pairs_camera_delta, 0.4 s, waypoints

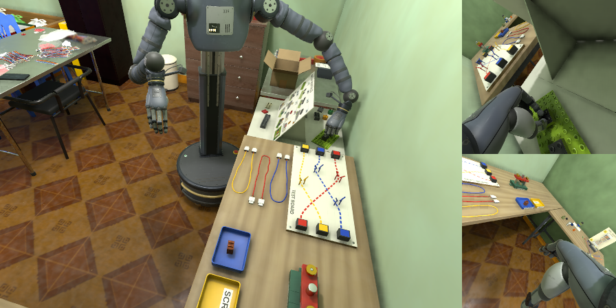R -263 -128 990, -7 74 67, 18 67 -72, 96, tips 15 -12 123, 21 106 124, 4 106 125, -13 107 122, -28 104 102. L 523 -109 1368, -3 70 71, 65 -52 55, 0, tips 16 -35 124, 16 -57 126, 7 -44 74, -10 -41 66, -21 -38 59. Base. Camera 845, 7 -74 -67

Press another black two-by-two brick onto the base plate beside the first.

R: position x=+0 y=+0 z=+0 | L: position x=-1 y=+9 z=+8 grip=+1 thumb thumb_x=-1 thumb_y=-6 thumb_z=+0 index index_x=+1 index_y=+7 index_z=+0 middle middle_x=+0 middle_y=+0 middle_z=+0 ring ring_x=+0 ring_y=+0 ring_z=+0 little little_x=+0 little_y=+0 little_z=-1 | base forward=+0 left=+0 turn_left=+0.0
